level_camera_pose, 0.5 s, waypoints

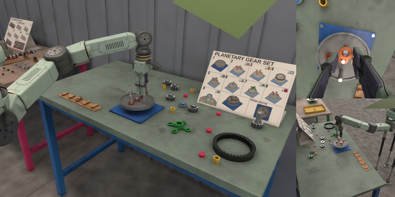R -19 477 1076, 0 100 1, -46 0 -89, 32. Base. Camera 600, 0 44 90, 100 -1 0
R495619519500600501454500411032 B500500500

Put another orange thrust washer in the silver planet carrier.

R495621519500600501454500411025
